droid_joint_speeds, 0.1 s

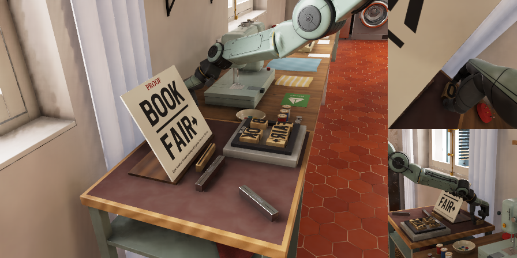R joints 35 41 32 34 -40 -51, 724 -343 23, 11 0 -99, 99 -7 11, 28, tips 19 22 148, 19 87 150, 8 52 85, -13 48 76. Torso joints 740. Base. Camera 452 657 484, 20 -88 -44, -98 -19 -6

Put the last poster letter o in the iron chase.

[0.00, -0.22, 0.71, -0.28, -0.41, 0.38, 0.88, 0.002, 0.011, -0.004, 0.009, -0.011, -0.004, 0.000, 0.000, -0.013, 0.000, 0.000, 0.000, 0.000, 0.000, 0.000, 0.00]
